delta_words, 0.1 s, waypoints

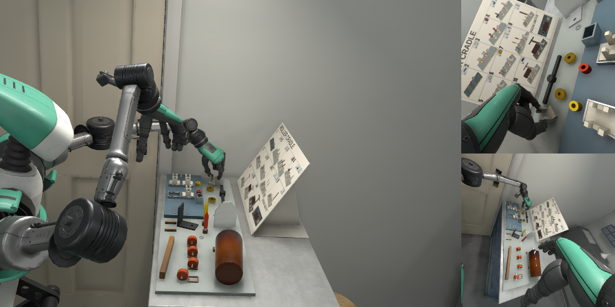R -136 413 1063, 0 100 -1, 50 1 87, 96, tips 15 -12 123, 21 106 124, 4 106 125, -13 107 122, -28 104 102. L 14 737 1693, 15 95 28, -88 0 48, 13, tips 15 -27 124, 15 -65 125, 7 -44 68, -10 -40 60, -21 -39 55. Base. Camera 1648, 4 35 93, 99 -10 0

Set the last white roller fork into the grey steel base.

R right 1 tipaway 0 L up 6 tipaway 0 close 13t501487497i501511496m500500496r500499497l500499497
